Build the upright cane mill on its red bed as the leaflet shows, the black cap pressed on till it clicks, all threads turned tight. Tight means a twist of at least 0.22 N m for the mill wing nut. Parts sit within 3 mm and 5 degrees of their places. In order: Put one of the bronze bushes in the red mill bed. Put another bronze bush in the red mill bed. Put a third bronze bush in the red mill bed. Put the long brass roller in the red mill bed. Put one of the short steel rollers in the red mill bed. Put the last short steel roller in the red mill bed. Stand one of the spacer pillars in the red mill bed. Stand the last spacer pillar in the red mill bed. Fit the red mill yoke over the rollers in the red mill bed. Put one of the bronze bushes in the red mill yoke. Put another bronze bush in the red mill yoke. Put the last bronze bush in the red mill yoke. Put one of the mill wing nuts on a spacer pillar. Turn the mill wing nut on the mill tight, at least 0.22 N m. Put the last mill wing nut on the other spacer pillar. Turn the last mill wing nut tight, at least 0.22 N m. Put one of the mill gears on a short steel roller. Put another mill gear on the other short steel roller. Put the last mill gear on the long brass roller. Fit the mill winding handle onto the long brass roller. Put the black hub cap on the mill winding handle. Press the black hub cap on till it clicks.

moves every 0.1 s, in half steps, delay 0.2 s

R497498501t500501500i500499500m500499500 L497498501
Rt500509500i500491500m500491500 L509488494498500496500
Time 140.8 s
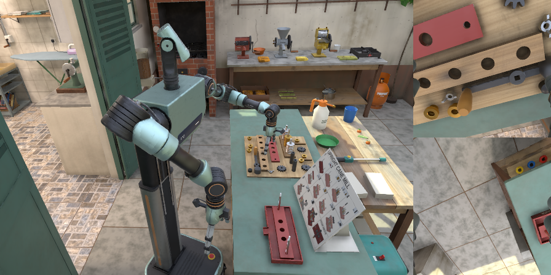C532 R504702411500600500542500591126t500425646i512574647m488574647e447587410 L586745607500600500458500409126t500575645i512426647m488426647e518674647

R497496501t500512500i500488500m500488500 L527472487495500492500
Rt500511500i500489500m500489500 L541460481496500488500
Rt500508499i500490499m500490499 L543458480494500487500
Rt500507500i500489500m500489500 L542458479494500487500
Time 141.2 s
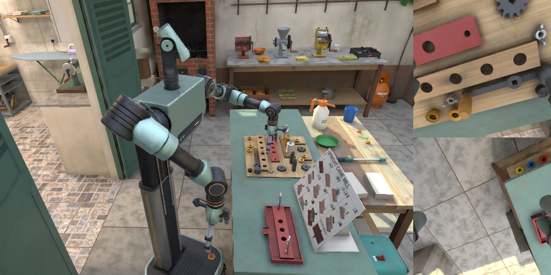C532 R504701411500600500542500591109t500436646i512562647m488562647e447587410 L592741605504600498458500409126t500575645i512426647m488426647e520674646

Rt500506500i500489500m500489500 L541454481494500487500
Rt500506500i500488500m500488500 L539454480494500487500
Rt500507500i500489500m500489500 L538452481494500487500
Rt500507500i500489500m500489500 L538452481494500487500
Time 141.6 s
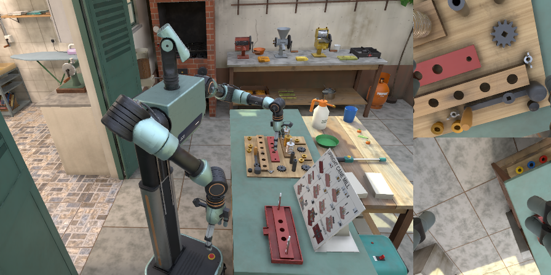C532 R504701411500600500542500591090t500444646i512550647m488550647e447587410 L601732600514599494458500409126t500575645i512426647m488426647e524674644

Rt500508500i500488500m500488500 L537450483494500487500
Rt500509500i500488500m500488500 L535450482494500487500
Rt500509500i500488500m500488500 L534448484494500487500
Rt500509500i500495500m500495500 L531448484494500487500
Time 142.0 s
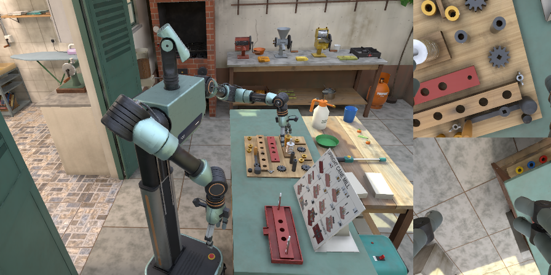C532 R504701411500600500542500591071t500451646i512539647m488539647e447587410 L608723597521597490458500409126t500575645i512426647m488426647e526673643

Rt500509500i500495500m500495500 L531446484494500487500
Rt500512500i500496500m500496500 L531446484494500487500
Rt500505500i500499500m500499500 L530446486494500487500
Rt500509498i500490498m500490498 L527444487492500486500
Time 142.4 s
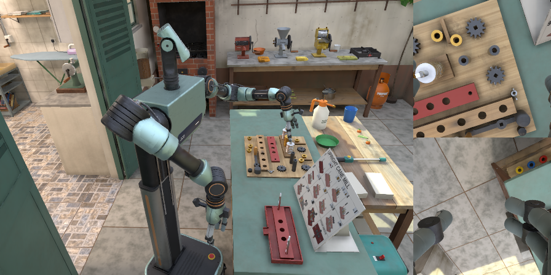C532 R504701411500600500542500591052t500462646i512530647m488530647e447587410 L616713593530594486458500409126t500575645i512426647m488426647e530672641

Rt500504500i500499500m500499500 L525442487494500487500
Rt500509498i500493498m500493498 L518456490495500490500
R496498500t500517495i500489497m500489497 L508478495
Rt500501500i500502500m500502500 L500494500
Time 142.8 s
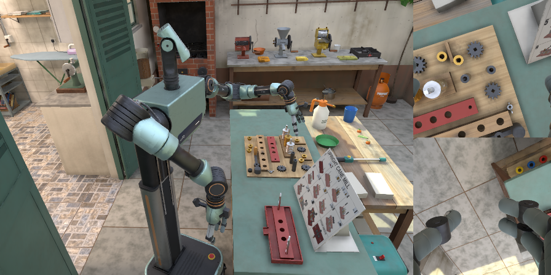C532 R504701411500600500542500591037t500471645i512525646m488525646e447587410 L623701590539590482458500409126t500575645i512426647m488426647e534670639

hold
R497498501t500491503
hold
hold
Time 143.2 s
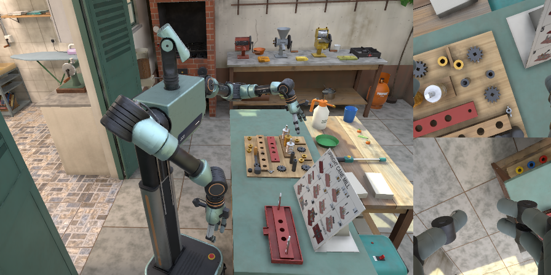C532 R504701411500600500542500591035t500473645i512525646m488525646e446587410 L623700590540590481458500409126t500575645i512426647m488426647e534670639

L494496501
hold
hold
hold
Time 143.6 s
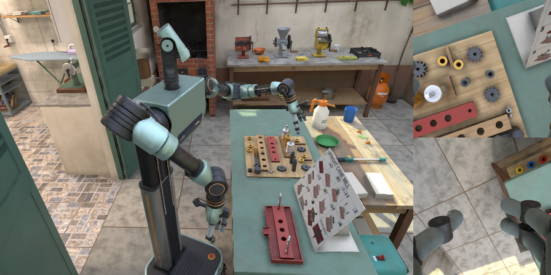C532 R504701411500600500542500591038t500472645i512527646m488527646e447587410 L623700590540590481458500409126t500575645i512426647m488426647e534670640

hold
R499498502501500498500
R502500508505500496500
R507502516509500494500
R511502524512500489500
R518502528517500485500
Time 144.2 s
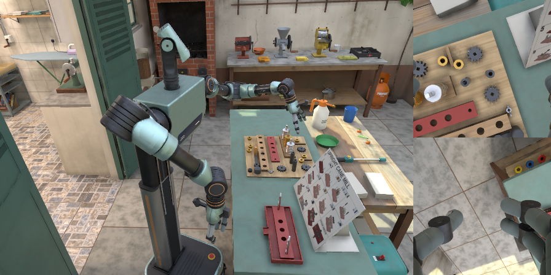C532 R504701412501600502542498591038t500472645i512527646m488527646e446587410 L623700590540590481458500409126t500575645i512426647m488426647e534670640

R525500535520500480500
R532498539523500474500
R537494542525502471500
R543488541526504467500
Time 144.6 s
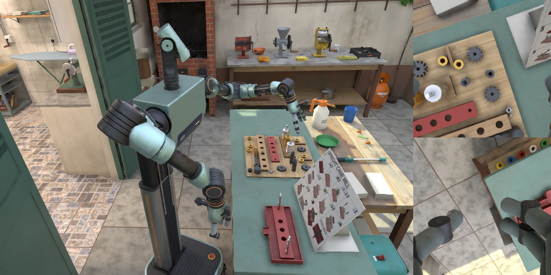C532 R510702419513598514541481589038t500472645i512527646m488527646e443591408 L623700590540590481458500409126t500575645i512426647m488426647e534670640

R550482536525508461500
R555474530524510458500
R557470519522514457500
R557464507519520455500
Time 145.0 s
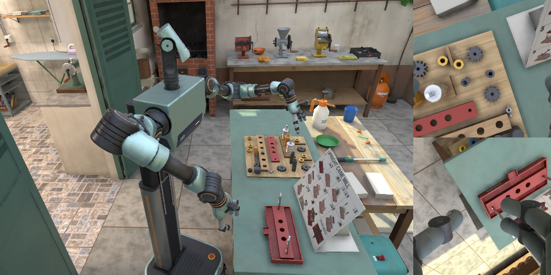C532 R521699427537588530536456582038t500472645i512527646m488527646e438597404 L623700590540590481458500409126t500575645i512426647m488426647e534670640

R554464494514526455500
R550464477511530457500
R541468462507536462500
R530474448504540467500e465552488
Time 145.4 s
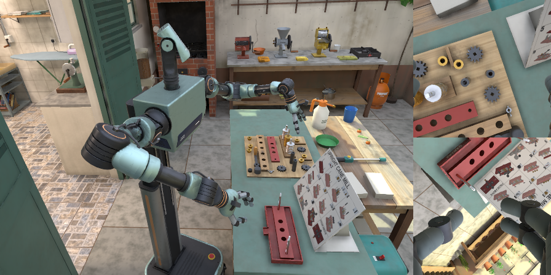C532 R532693428563570533531438572038t500472645i512527646m488527646e432603401 L623700590540590481458500409126t500575645i512426647m488426647e534670640

R516486437502546475500e463556488 L497498501
R499506426500550486500e460566492
R482520427498548496500e463564495
R465536431497548508500e463564498
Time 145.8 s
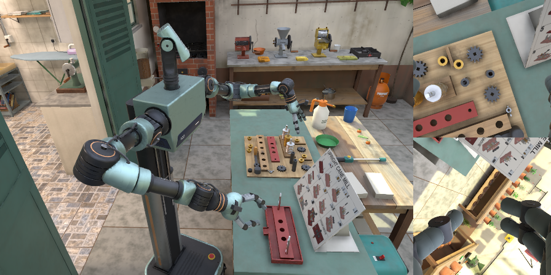C532 R541688415586551509536428559038t500472645i512527646m488527646e422618398 L623700590540590481458500409126t500575645i512426647m488426647e534670640

R449554442500544519500e466566502
R433570456502540530500e466568505
R425576469508538536500e466566509
R421570472520544536500e472566511
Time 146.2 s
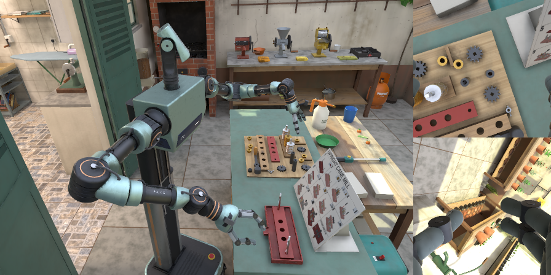C532 R535695402582555484556431546038t500472645i512527646m488527646e416629398 L623700590540590481458500409126t500575645i512426647m488426647e534670640

R427552461531560526500e478562512
R438530452537574516500e482560514
R443520452540582508500e489562514
R447514464541580507500e497560512
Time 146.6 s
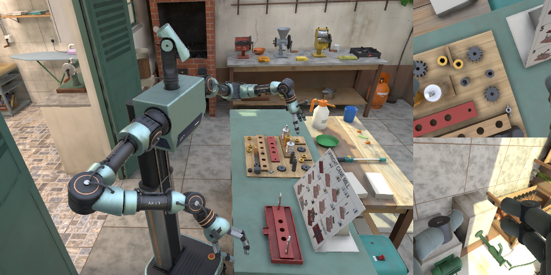C532 R518711394556576468582443507038t500472645i512527646m488527646e409646401 L623700590540590481458500409126t500575645i512426647m488426647e534670640

R450512478539580506500
R455510488537578505500
R462506497536574504500
R466504505535570505500
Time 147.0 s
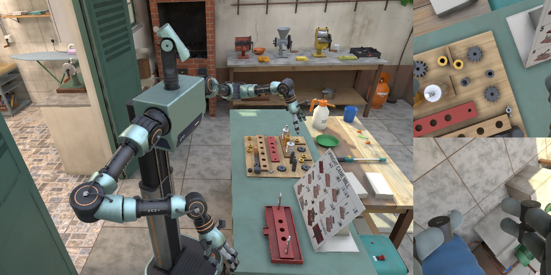C532 R509714387535587466573452452038t500472645i512527646m488527646e409655403 L623700590540590481458500409126t500575645i512426647m488426647e534670640

R471502512532562506500
R475502517529556506500
R477498521526550507500
R482496524524542508500
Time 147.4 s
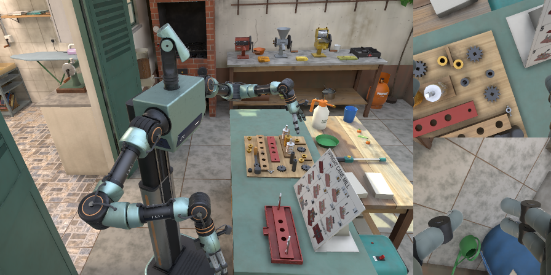C532 R502716389516596478536474411038t500472645i512527646m488527646e413667406 L623700590540590481458500409126t500575645i512426647m488426647e534670640

R486494522521536508500
R489494521519530507500
R490494520515524507500
R492494516512520507500
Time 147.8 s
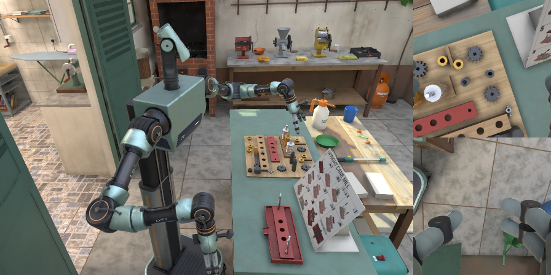C532 R498716394506599491509491401038t500472645i512527646m488527646e418673407 L623700590540590481458500409126t500575645i512426647m488426647e534670640

R493494515508516505500
R495496508505510503500
R497496505503506502500
hold
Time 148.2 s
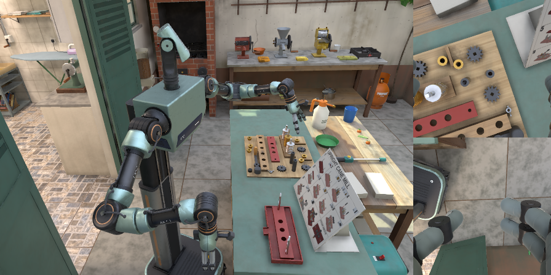C532 R497715397501600499495499400038t500472645i512527646m488527646e420676408 L623700590540590481458500409126t500575645i512426647m488426647e534670640

R497498501
hold
hold
hold
hold
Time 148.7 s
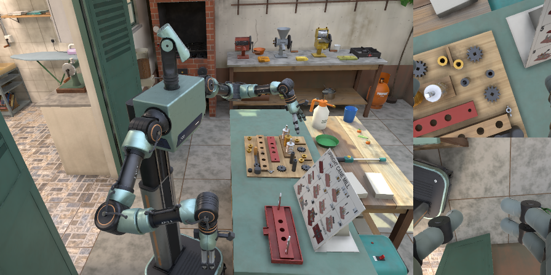C532 R497715397500600500494500400038t500472645i512527646m488527646e421677408 L623700590540590481458500409126t500575645i512426647m488426647e534670640

R494498501
hold
R494498501
hold
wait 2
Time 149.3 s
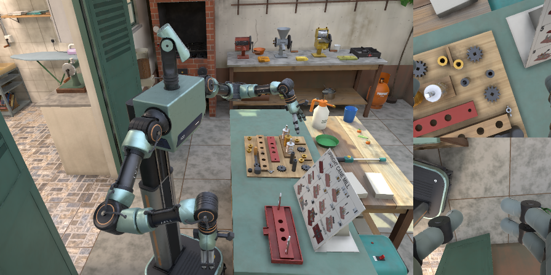C532 R497715397500600500494500400038t500472645i512527646m488527646e420676408 L623700590540590481458500409126t500575645i512426647m488426647e534670640

B500501502
B500504507
B499508515
B499512524
B499516532
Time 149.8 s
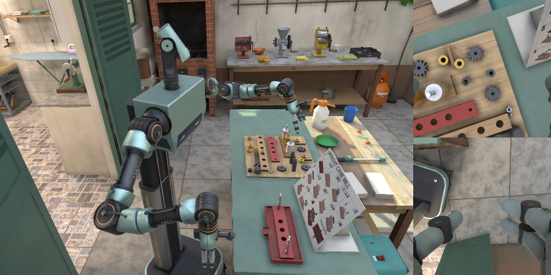C532 R498715398500600500494500400038t500472645i512527646m488527646e422676408 L622700591540590482459500409126t500575645i512426647m488426647e533670641

B499520539
B498523545
B497526552
B496529559
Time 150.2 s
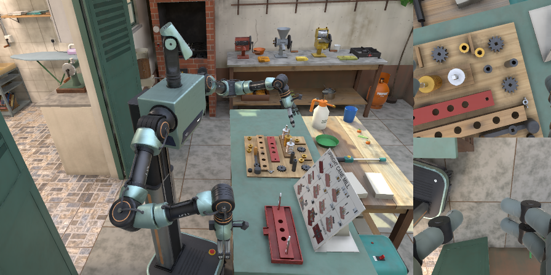C532 R514715411500600500505500400038t500472645i512527646m488527646e440676414 L618700616542590486468500405126t500575645i512426647m488426647e523670659

B496532565
B496535570
B495537574
B495539578
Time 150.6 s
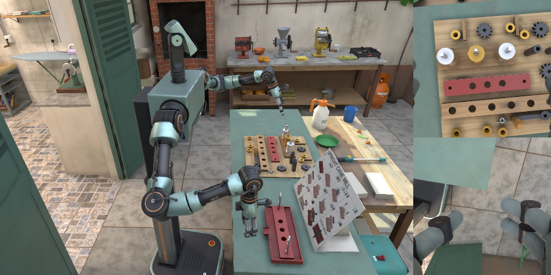C532 R539715436500600500522500402038t500472645i512527646m488527646e466675427 L605700656543590493485500401126t500575645i512426647m488426647e502669683

B495541582
B495542584
B494542584
B494543587
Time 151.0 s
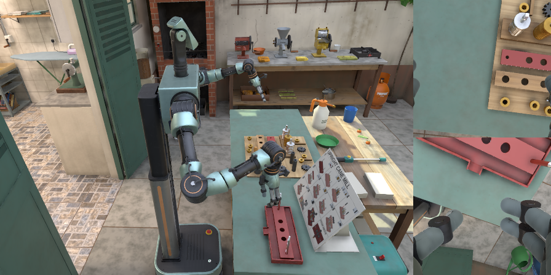C532 R564715476500600500544500410038t500472645i512527646m488527646e495676450 L578700705544590503508500400126t500575645i512426647m488426647e471669708

B494543587
B494543587
B494543587
B494543585
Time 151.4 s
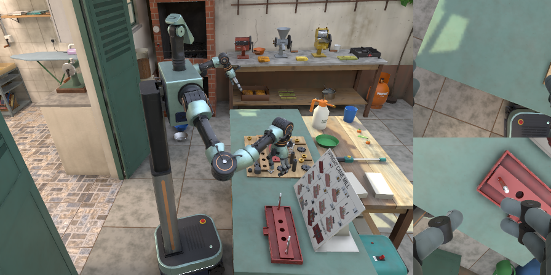C532 R578714518500600500562500422038t500472645i512527646m488527646e514675474 L542700745542590513530500405126t500575645i512426647m488426647e442669722

B495540579
B495538577
B495537575
B495534569
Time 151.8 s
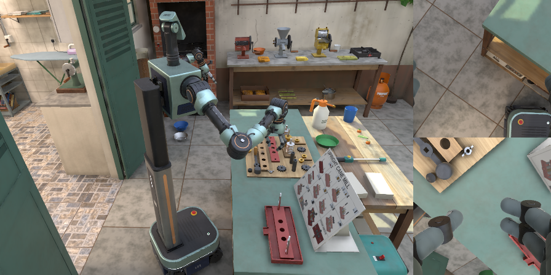C532 R582714573500600500581500441038t500472645i512527646m488527646e535676517 L486700782537590523555499416126t500575645i512426647m488426647e392669733

B496532564
B497529558
B498527553
B498523546
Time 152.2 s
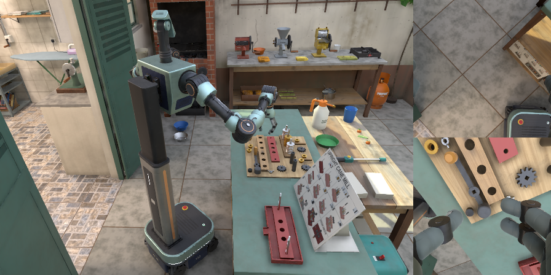C532 R576714612500600500591500458038t500472645i512527646m488527646e540676547 L441700798532590530570499428126t500575645i512426647m488426647e359669732

B498519539
B498515530
B499511523
B500507514
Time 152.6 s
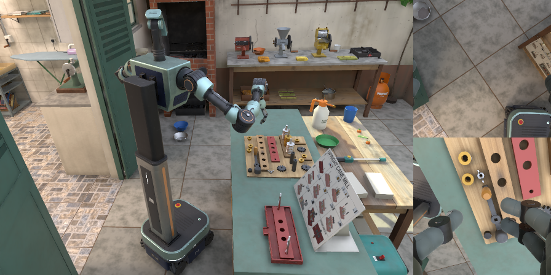C532 R568714637500600499596500470038t500472645i512527646m488527646e541676566 L411700804528590534578499438126t500575645i512426647m488426647e340670728

B500503507
hold
hold
hold
